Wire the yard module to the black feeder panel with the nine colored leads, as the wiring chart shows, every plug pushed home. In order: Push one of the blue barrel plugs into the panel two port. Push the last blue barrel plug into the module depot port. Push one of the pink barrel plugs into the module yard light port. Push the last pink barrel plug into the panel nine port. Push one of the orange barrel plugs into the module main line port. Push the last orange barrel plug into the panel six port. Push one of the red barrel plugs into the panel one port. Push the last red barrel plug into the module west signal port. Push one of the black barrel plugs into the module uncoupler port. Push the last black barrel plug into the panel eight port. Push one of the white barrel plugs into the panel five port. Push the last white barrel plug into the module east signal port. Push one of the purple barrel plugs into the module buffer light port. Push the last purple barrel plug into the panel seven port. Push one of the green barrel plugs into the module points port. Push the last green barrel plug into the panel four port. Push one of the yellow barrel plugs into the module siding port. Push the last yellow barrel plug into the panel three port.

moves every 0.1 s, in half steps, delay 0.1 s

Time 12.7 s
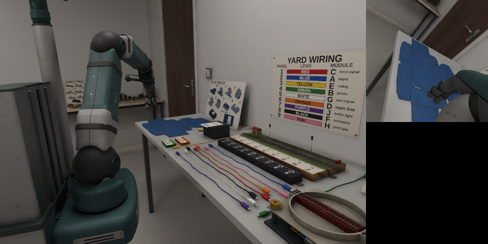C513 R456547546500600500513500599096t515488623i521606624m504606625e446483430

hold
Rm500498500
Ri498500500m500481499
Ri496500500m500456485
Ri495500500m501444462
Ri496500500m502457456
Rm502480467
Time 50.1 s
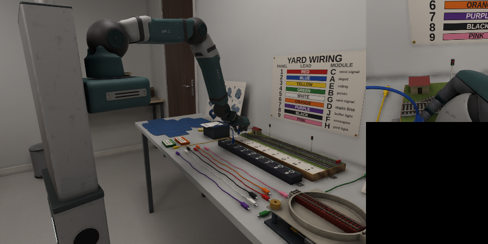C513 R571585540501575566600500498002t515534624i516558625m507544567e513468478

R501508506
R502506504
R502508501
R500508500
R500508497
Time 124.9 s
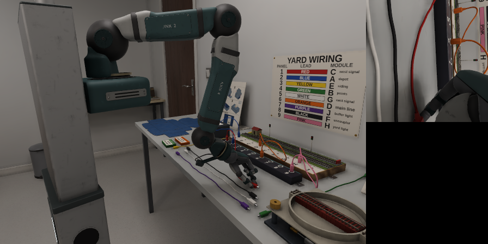C513 R555599428547576455570499572002t515535625i516560626m507544572e532471431

R494508501479484475500
R497504500490492487500
hold
hold
R502466501t501502499i501497499
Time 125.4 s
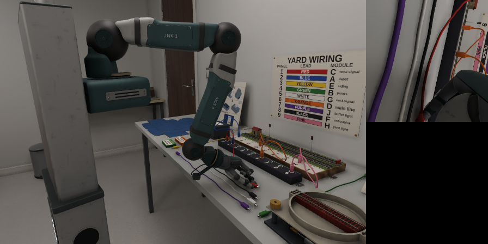C513 R555600428565559451561499580002t515535625i515560626m507544572e533481432

R501434508506500502500t501506498i501493498m500500498
R503420534523506506500m500500497
R505426561542510511500t501507498i501493498
R508432576551514516500t501508498i501493498m500500497
R508438582555516519500t501509497m500500497
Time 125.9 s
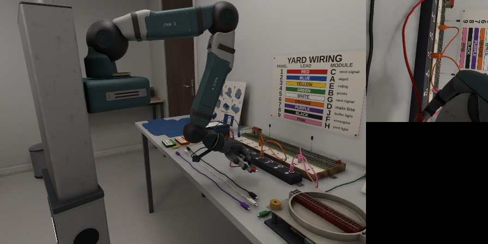C513 R555585435560569459564490576001t515535624i516558625m507544570e531464436

R507444580556520520500i501492497m500500497
R508448576555522521500m500500497
R508454569552524522500
R508460560552526522500m500500497
R505468551549528522500
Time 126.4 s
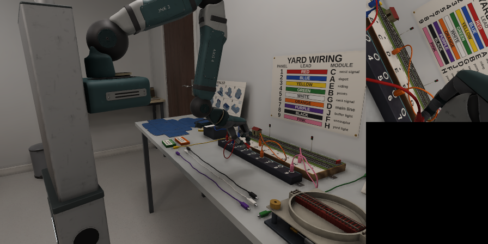C513 R557572456540591490580471553000t515536624i516558625m507544566e522443445

R506474543548530524500
R505480532546532522500m500501498
R504486524546534522500
R505492517545536521500
R506498512544536523500
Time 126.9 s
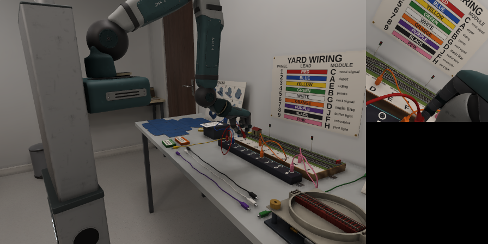C513 R557566467523595522595473515001t515536624i516558625m507545563e517436448

R511502522544536523500
R519508536542532521500
R535516562533522519500
R549522586526512516500
R554526598515500510500
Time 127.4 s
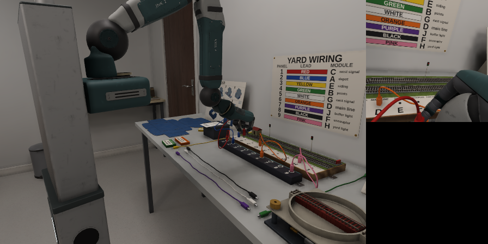C513 R562567477516585550598494480001t515536624i516558625m507545562e517438451

R556528602507492503500
R557528601502488501500
R557528601500488500500
R554532595501488498500
R546538583500490497500
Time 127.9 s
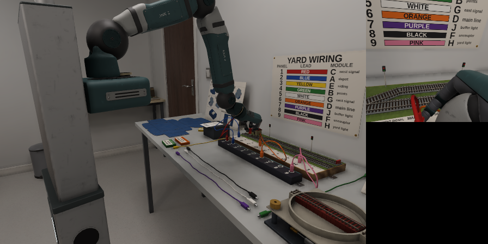C513 R576574504508582557599501485001t515536624i516558625m507545562e518449462

R531544551
R513548519
R502532501500500500500
R500512497
hold
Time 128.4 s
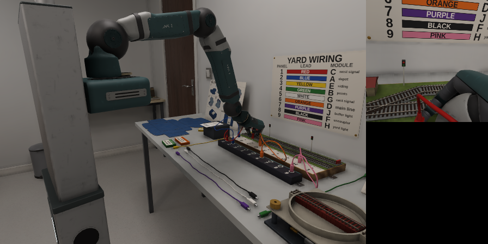C513 R583585516506582557599500489001t515536624i516558625m507545562e519463467

hold
hold
hold
R499504502495494493500
R499508504492488488500
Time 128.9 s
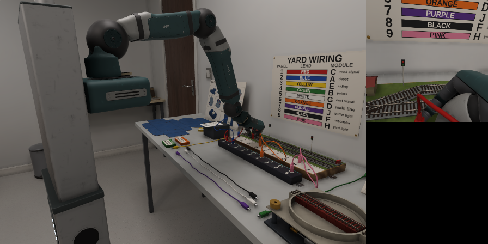C513 R583585516506582557599500490001t515536624i516558625m507545562e519463467

R499510504493490489500
R500508503497494495500
R499508502
R500508500
R498508499498498499500
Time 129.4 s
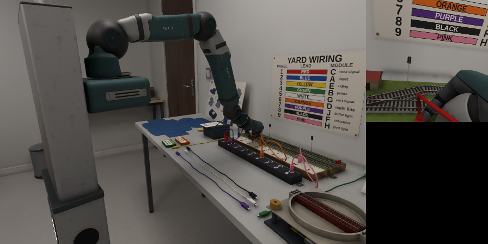C513 R582587516508584554600494496001t515536624i516558625m507545562e520466468

R500506497494496501500
R500506497489494501500
R501504496487492500500
R501502496490494500500
hold
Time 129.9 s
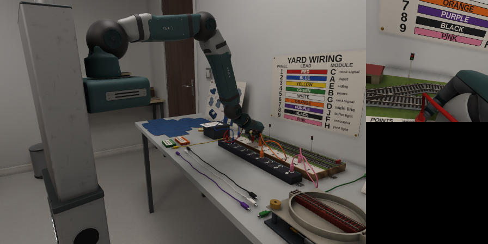C513 R582588516506587549600493501001t516536624i516558625m507545562e520466468

hold
hold
R498506499500500500500t501513496i502488496
R498510499500498497500t501514496i502487496
R498512499
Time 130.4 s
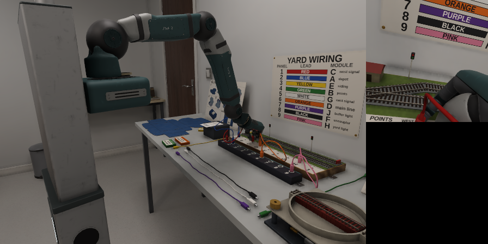C513 R582588515505588547600493502000t516536624i516558625m507545562e520466467

R498514499500498497500
hold
hold
R500510500
hold
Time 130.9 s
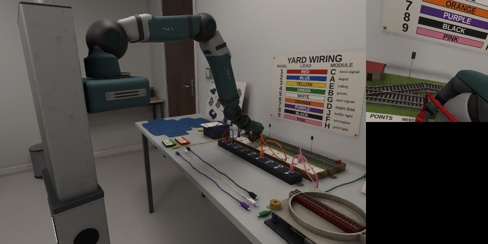C513 R582589515507588548599490503000t517538624i516559625m507545562e520467468

Rt500515494i503483493
R497512500t500518493i503480492
R497514500t501519493i504479492
R496518499t500519493
R497520497
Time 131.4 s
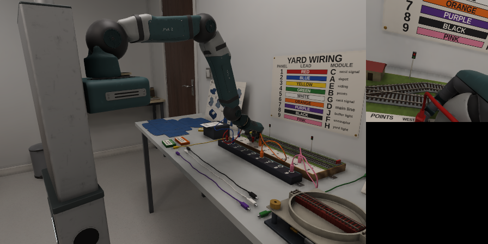C513 R582590515507588548599490503000t518538624i517559626m507545562e520467468

R498520499
R497522500
hold
hold
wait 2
R499506502i499478491
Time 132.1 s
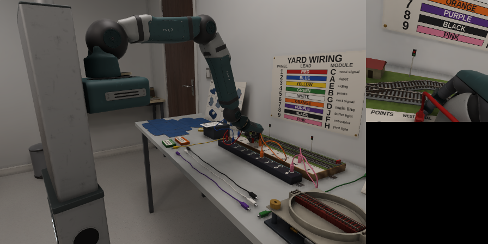C513 R582591515507587548599490503000t516539624i520559626m507545562e520469468

R499498502t500515494i499481492m500499502
R498494496t500505498i499490496m499499505
R496484489t501496500i500500499m499500507
R496460476500502500500t501494501i499502500m499499509
R495432465500504500500t501493501i499502500
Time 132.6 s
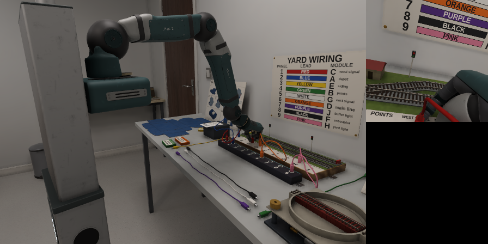C513 R581589515506588547600491503000t515537624i516560626m506544567e520466468

R493412455500506500500m500499504
R492404447500508500500t500498500m500500502
R487408430496508499500
R481424415493506499500t500501500
R474450402490506497500
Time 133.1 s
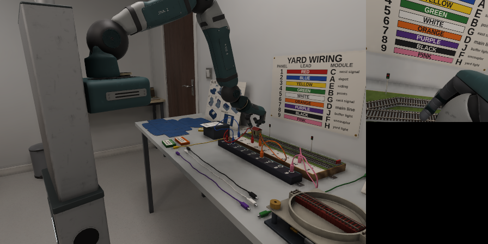C513 R579568502510588546599490498007t515531624i516562626m506543574e517444460

R471474394485504496500
R469494389480500496500
R468508387475498495500
R470520388468492495500
R470528391463486495500
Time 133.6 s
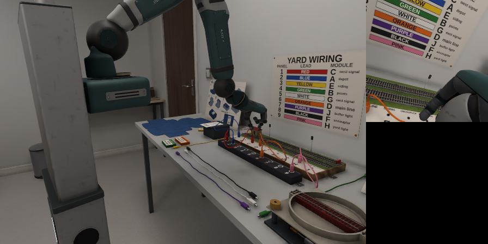C513 R571562471515594530599485499006t515532625i516562626m506543574e515432447

R469536395455480495500
R471542396453474495500
R471544396450472498500
R470546398452472499500
R467550398456476500500
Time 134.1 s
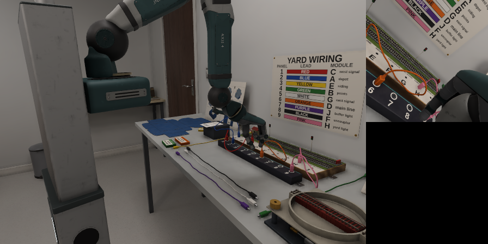C513 R563572443516598493596486526006t515532625i516562626m506543574e520436435

R464552401462482503500
R460554406469490503500
R460552413476496504500
R464544430483500502500
R475532449489500501500
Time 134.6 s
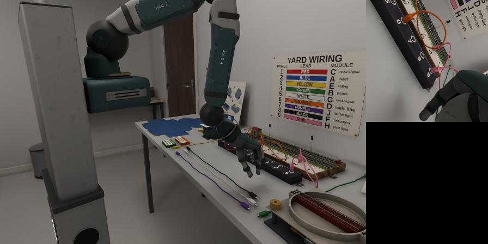C513 R553586419516593468592498539006t515532625i516562626m506543574e527447422

R487518471493500502500
hold
R500500497
hold
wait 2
R500524500498500499500
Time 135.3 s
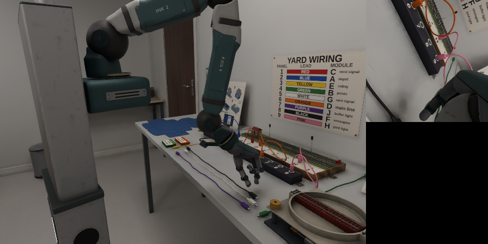C513 R551589413515592464592500539006t515532625i516562626m506543574e528451417

R500548500498498499500
R500552500498498499500
R500538500498498499500
R500522500
hold
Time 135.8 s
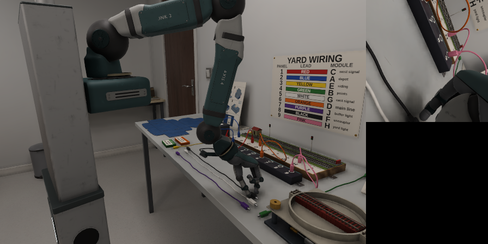C513 R551598413517591463592500540006t515532625i516562626m506543574e531461417

hold
Rt500505500i500494500
hold
Rt501506500i501494500
Rt501501499
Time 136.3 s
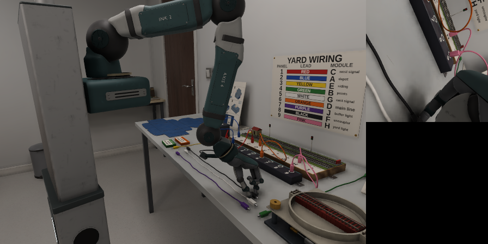C513 R551599413517591463591499540002t515534625i515560626m506543574e531462417

R497504500499498502500t501502499i501496499
R496506499490490497500m500500499
R494506501481480492500
R492508504474474487500t500502500
R492508504470470483500
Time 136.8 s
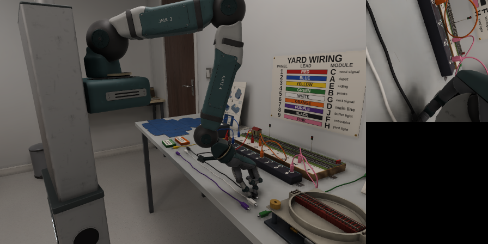C513 R551599413525587457587499549001t515535624i516559626m506543573e532464418

R490510502468472479500
R493510502468474476500
R493510502469476475500
R493510502471480476500
R494506501481488485500
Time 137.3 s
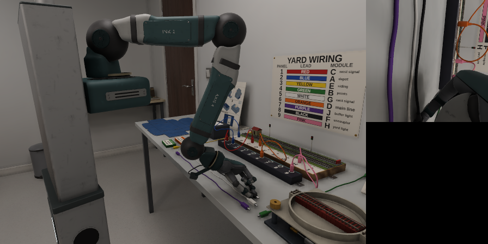C513 R550599414553564444573499568001t515534625i516558626m506543573e533477420

hold
R500502500
hold
R500496500t501504499i501496499m500500499
R502468501502500501500t501508497i501492497m500500498
R509434505507502501500t501509497i501491497m500500497
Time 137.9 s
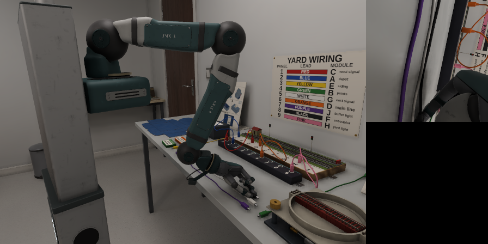C513 R550599414557559443571500571002t515534625i516558626m506543573e533482420

R526424519524510502500t500506498i500495498m500500497
R543428533544518503500t500505499m500500497
R555436540554522503500i501496499m500500497
R558442542556524504500
R557446544556526507500t501507498i501495498
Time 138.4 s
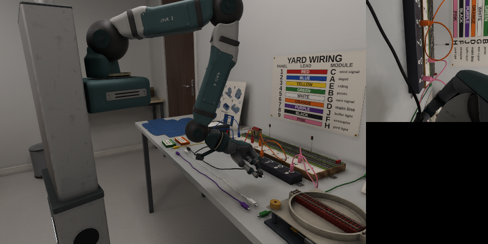C513 R558583420550574455578483560001t515534625i516558626m506544569e531460424

R557450547556526507500i501493498m500500498
R561454549556526507500t502508498
R562458550556526507500t501509497i501492497m500500497
R561464555555526509500i501491497
R563472556555526509500t501510497m500501497
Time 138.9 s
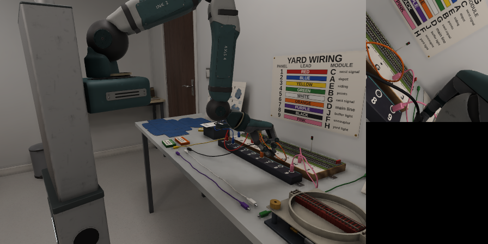C513 R571572432539591484590467530001t515535624i516558626m506544566e525443428

R564478560555528509500
R566482564555528511500t502510497
R567488570555528511500
R566494571554528513500
R567498573554528513500
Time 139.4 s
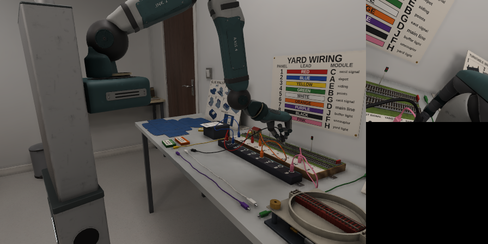C513 R590565451530592525595472486001t515535624i516558626m506545563e523441435

R564502573551528513500
R547518575548524514500
R525538574541520513500
R489562561525508507500
R463576542509498502500
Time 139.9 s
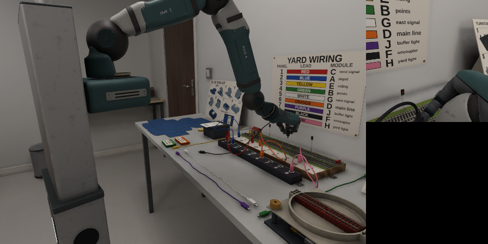C513 R603569471529577556590497457001t515535624i516558626m506545563e526451443

R467574522
R485560509500498500500t501507498i501493498
R497536500t501504499i501496499m500500501
R498514499m500499502
Rm500499503
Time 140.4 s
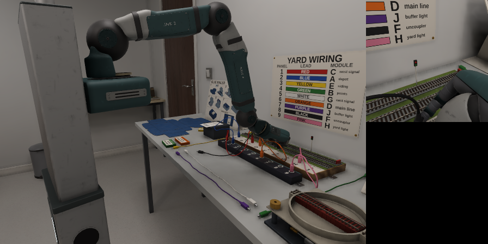C513 R598585478527575560591500458001t515535624i516558626m506545563e528464447

Rm500499503
hold
hold
R500502503496494492500
R501506506493490484500
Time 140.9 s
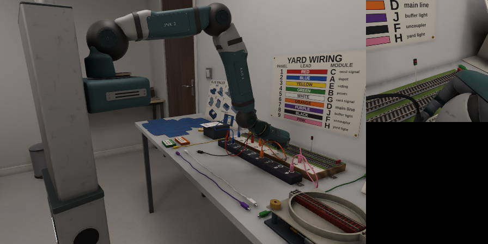C513 R598585477528575560591500459001t515535624i516558626m506544567e528464447

R501510506494492485500
R500512503496496492500
R500510500
R498510499
R498508499
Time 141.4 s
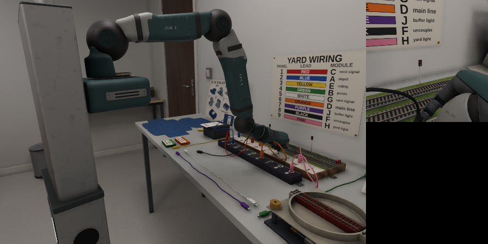C513 R598587478531575558592490463001t515535624i516558626m506544567e529469448

R500506500
hold
Rt500505498i500495498m500500501
Rt500506498i500494498
Rt501507498i501493498m500500499
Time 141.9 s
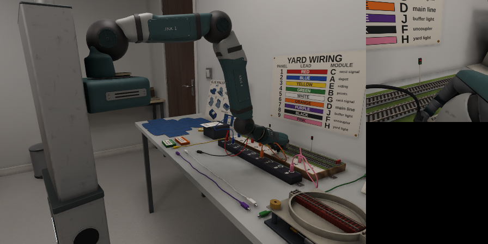C513 R598588478531575558592490463001t516535624i516558626m506544567e529470448

Rt500508498i501492498m500501498
Rt501511497i502489497m500500497
R498502499t501517494i503483493m500501498
R498504499500500497500t502520492i504479491m500500498
Rt502521492
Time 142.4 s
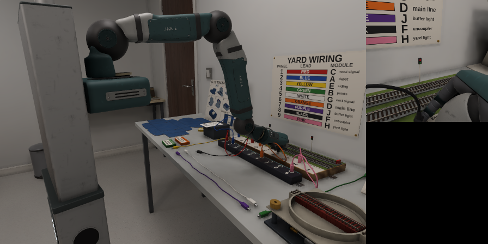C513 R598588478531575558592490463000t516536624i516557626m506544565e529470448

R500506500m500500498
R500508500i502479491
R500510500
R500510500
R500514500
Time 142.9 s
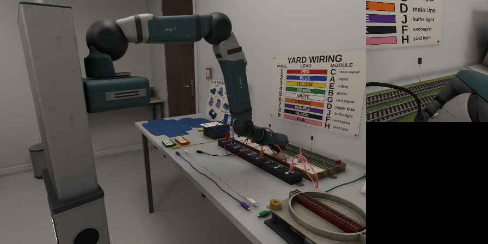C513 R598589478532575558592489463000t516536624i516557625m506545563e529471448

R500514500
R497516500
R497516500
R499516502
R499516502497498500500
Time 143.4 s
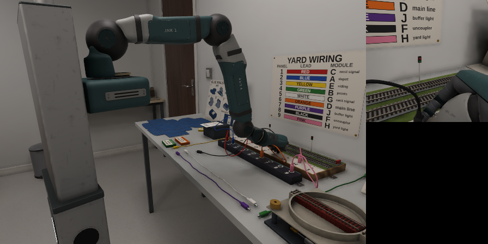C513 R598590478533574558592488463000t518536624i516557626m506545563e529472448

hold
hold
hold
R500502500t500518493i503481492m500500501
R498496499t499509497i501490496m500499505
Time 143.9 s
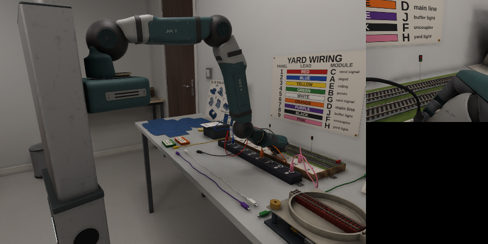C513 R598591478532575558593488464000t517536624i516557626m506545563e529473448

R495492496502502501500t498499500i500501499m500499510
R493484489t498496501i499504500m500500507
R485462475500504500500t499495500i500504500m500500504
R476442460500506500500i500503500m500500502
R468424448500508500500t500498500i500501500m500500502
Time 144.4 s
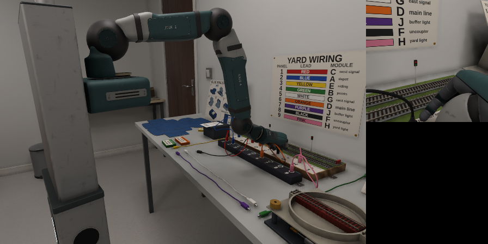C513 R595585474533575557592488462005t515532624i516562626m506544571e529468447

R459414443497508500500m500500502
R442416445494504501500m500500502
R421428454492500501500t500501500
R404448469487494503500
R392468484482488503500
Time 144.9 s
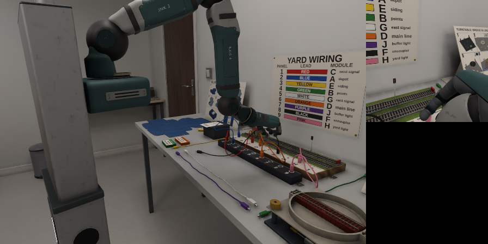C513 R580565460535578553590487459006t515531625i516562626m507543574e524445440

R384484503475478505500
R387494519469468506500
R401506533465460505500
R418514544462454505500
R434518552461452504500
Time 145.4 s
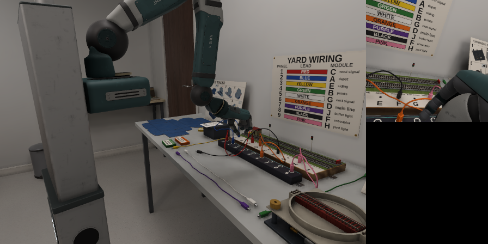C513 R552564462520590537598483487006t515532624i516562626m507543574e518434443

R443520554463450504500
R445522555465450502500
R445524558466448501500
R446530567470446499500
R447538575473446499500
